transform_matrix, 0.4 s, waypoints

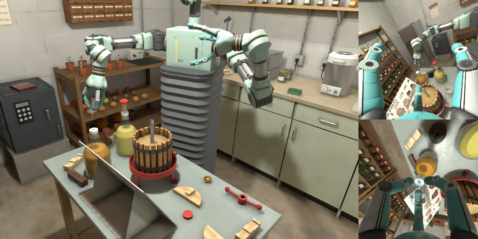R 587 -265 328, 31 -6 -95, -37 91 -18, 27, tips 0 -20 146, 20 12 146, -18 11 146. L 447 178 637, 4 -100 -7, -99 -5 10, 142, tips 0 82 147, 71 -41 147, -71 -41 147. Base. Camera 1430 562 806, -82 -37 -43, -42 91 2
right matrix: -0.878 -0.366 0.309 0.587 -0.403 0.913 -0.063 -0.265 -0.259 -0.180 -0.949 0.328; gripper: 0.027; thumb: 0.000 -0.020 0.146; index: 0.020 0.012 0.146; middle: -0.018 0.011 0.146
left matrix: 0.100 -0.994 0.044 0.447 -0.066 -0.050 -0.997 0.178 0.993 0.097 -0.070 0.637; gripper: 0.142; thumb: 0.000 0.082 0.147; index: 0.071 -0.041 0.147; middle: -0.071 -0.041 0.147
base: 0.000 0.000 0.000

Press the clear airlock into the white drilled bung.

right matrix: -0.948 -0.317 0.000 0.643 -0.317 0.948 0.002 -0.226 -0.001 0.002 -1.000 0.321; gripper: 0.012; thumb: 0.000 -0.001 0.137; index: -0.005 -0.002 0.131; middle: 0.004 -0.003 0.132
left matrix: 0.100 -0.994 0.043 0.446 -0.067 -0.050 -0.997 0.179 0.993 0.097 -0.071 0.637
